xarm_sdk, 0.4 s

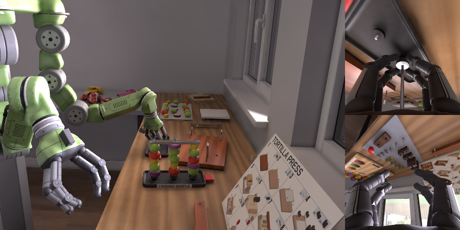R 425 -482 246, 57 -36 -74, 54 84 0, 53, tips 18 -35 146, 18 34 146, -18 34 146, -18 -34 146. L 492 349 33, 19 28 -94, -82 57 0, 14, tips 18 15 147, 18 -16 147, -18 -14 147, -18 15 147. Base. Camera 620 -1003 585, -4 96 -29, 100 5 2
right.set_servo_cartesian([425.2, -482.2, 245.6, 179.6, 42.1, 147.4])
right.set_gripper_position(358)
right.move_thumb(18.4, -34.7, 146.2)
right.move_index(18.4, 34.4, 146.3)
right.move_middle(-18.4, 34.4, 146.3)
right.move_ring(-18.4, -34.4, 146.3)
left.set_servo_cartesian([492.2, 348.8, 32.5, -179.8, 19.8, -124.5])
left.set_gripper_position(96)
left.move_thumb(18.2, 14.6, 146.7)
left.move_index(18.4, -15.7, 146.6)
left.move_middle(-18.4, -14.0, 147.1)
left.move_ring(-18.4, 15.2, 146.7)
base.move(0.0, 0.0, 0.0)

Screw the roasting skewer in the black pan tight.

right.set_servo_cartesian([425.0, -482.2, 245.7, 179.6, 42.1, 147.4])
right.set_gripper_position(360)
right.move_thumb(18.4, -35.0, 146.2)
right.move_index(18.4, 34.7, 146.3)
right.move_middle(-18.4, 34.7, 146.3)
right.move_ring(-18.4, -34.7, 146.3)
left.set_servo_cartesian([492.0, 348.8, 32.6, -179.8, 19.8, -124.6])
left.set_gripper_position(10)
left.move_thumb(18.2, 8.9, 145.5)
left.move_index(18.4, -5.9, 144.8)
left.move_middle(-18.4, -5.7, 144.6)
left.move_ring(-18.4, 7.4, 145.0)
base.move(0.0, -0.1, 0.0)
